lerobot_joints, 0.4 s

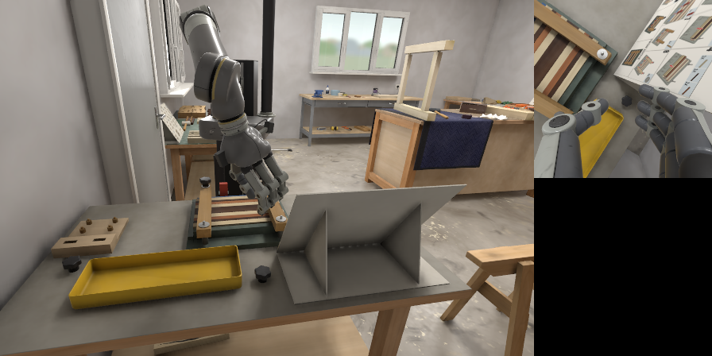R joints -3 52 26 67 -25 83 -56, 657 279 1064, -21 27 -94, 61 79 9, 48, tips 0 -37 176, 30 34 178, 0 34 178, -30 34 178. Torso joints 853. Base. Camera 1248 400 1353, -91 -16 -37, -18 98 3
{"j1.pos": -3.1, "j2.pos": 51.7, "j3.pos": 26.1, "j4.pos": 67.1, "j5.pos": -25.4, "j6.pos": 83.4, "j7.pos": -55.6, "grip.pos": 32, "thumb_x.pos": 0.0, "thumb_y.pos": -36.9, "thumb_z.pos": 175.9, "index_x.pos": 30.3, "index_y.pos": 33.9, "index_z.pos": 177.9, "middle_x.pos": 0.0, "middle_y.pos": 34.3, "middle_z.pos": 178.2, "ring_x.pos": -30.3, "ring_y.pos": 34.1, "ring_z.pos": 178.2, "t1.pos": 852.8, "forward.pos": 0.0, "left.pos": 0.0, "turn_left.pos": 0.0}

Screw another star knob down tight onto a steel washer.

{"j1.pos": -6.5, "j2.pos": 61.2, "j3.pos": 24.4, "j4.pos": 55.0, "j5.pos": -27.8, "j6.pos": 86.7, "j7.pos": -57.5, "grip.pos": 32, "thumb_x.pos": 0.0, "thumb_y.pos": -37.1, "thumb_z.pos": 175.7, "index_x.pos": 30.3, "index_y.pos": 33.8, "index_z.pos": 177.7, "middle_x.pos": 0.0, "middle_y.pos": 34.3, "middle_z.pos": 178.3, "ring_x.pos": -30.3, "ring_y.pos": 34.0, "ring_z.pos": 178.0, "t1.pos": 852.7, "forward.pos": 0.2, "left.pos": 0.0, "turn_left.pos": 0.0}
